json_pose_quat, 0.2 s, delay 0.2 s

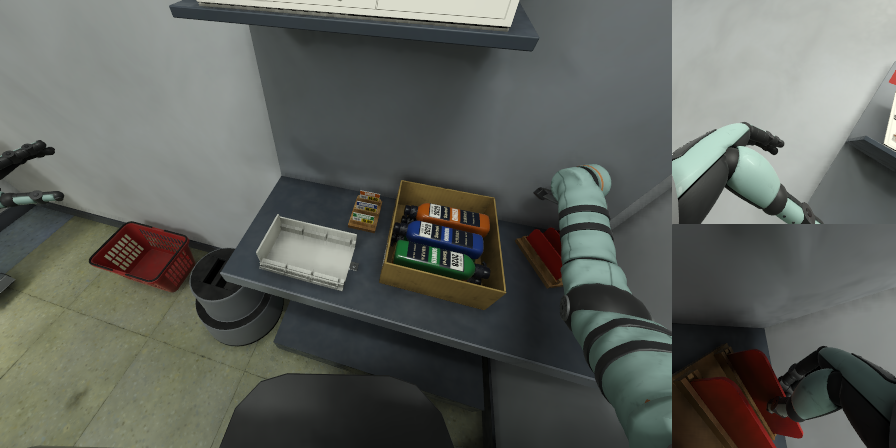R 471 -595 882, -37 -6 -93, 16 -99 0, 1, tips 12 32 105, 18 46 105, 3 45 106. L 387 422 1176, 60 -80 -2, -79 -58 -22, 81, tips 13 10 103, 18 -89 104, 3 -89 105. Base. Head 1 48. Camera 107 2 1421, 62 1 -79, 2 -100 0
{"right": {"position": [0.471, -0.595, 0.882], "rotation": [0.014, 0.979, 0.078, -0.190], "gripper": 0.001, "thumb": [0.012, 0.032, 0.105], "index": [0.018, 0.046, 0.105], "middle": [0.003, 0.045, 0.106]}, "left": {"position": [0.387, 0.422, 1.176], "rotation": [0.243, 0.599, -0.390, 0.656], "gripper": 0.081, "thumb": [0.013, 0.010, 0.103], "index": [0.018, -0.089, 0.104], "middle": [0.003, -0.089, 0.105]}, "base": [0.000, 0.000, 0.000], "head": [0.020, 0.834]}

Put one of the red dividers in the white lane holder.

{"right": {"position": [0.471, -0.595, 0.889], "gripper": 0.000, "thumb": [0.014, 0.053, 0.097], "index": [0.017, 0.032, 0.101], "middle": [0.003, 0.041, 0.103]}, "left": {"rotation": [0.244, 0.599, -0.390, 0.656]}}
